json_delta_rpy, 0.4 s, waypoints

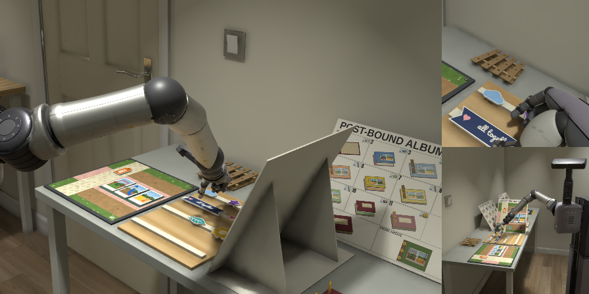R 535 -355 867, 16 43 -89, 94 -34 0, 24, tips 13 14 104, 13 64 105, 5 37 63, -8 34 56. Base. Camera -723 -888 1509, 87 35 -35, 38 -92 3

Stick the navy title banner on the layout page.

{"arm": {"position": {"x": 4.9, "y": 14.4, "z": -36.5}, "rotation": {"roll": -0.1, "pitch": 0.1, "yaw": 0.0}, "grip": 0.30, "thumb": {"thumb_x": -0.2, "thumb_y": -0.1, "thumb_z": 0.0}, "index": {"index_x": -0.4, "index_y": 0.1, "index_z": 0.0}, "middle": {"middle_x": 0.0, "middle_y": 0.5, "middle_z": -0.5}, "ring": {"ring_x": -0.2, "ring_y": 0.0, "ring_z": -0.1}}, "base": {"forward": 0.0, "left": 0.1, "turn_left": 0.0}}
